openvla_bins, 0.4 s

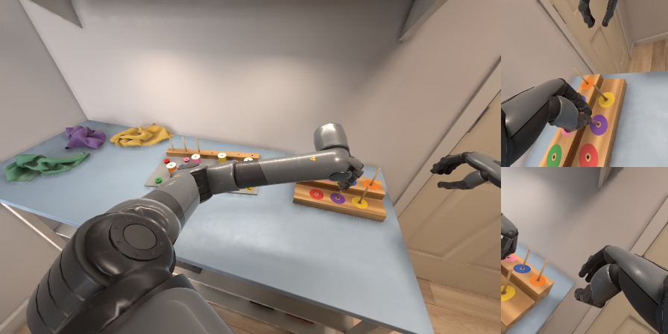R 526 27 539, -18 36 91, 7 -92 38, 23, tips 17 27 123, 25 66 125, 6 66 125, -14 67 121. L 297 58 627, 4 77 64, -85 36 -38, 0, tips 16 -41 124, 24 -53 125, 6 -55 124, -13 -40 64. Base. Head 41 40. Camera 547, 0 -77 -64

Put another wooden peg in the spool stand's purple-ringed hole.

128 128 128 128 128 128 60 128 128 128 128 128 128 128 128 128 128 128 128 128 128 128 128 128 128 56 128 137 128 129 118 129 128 121 128 128 128 129 128 128 128 128 128
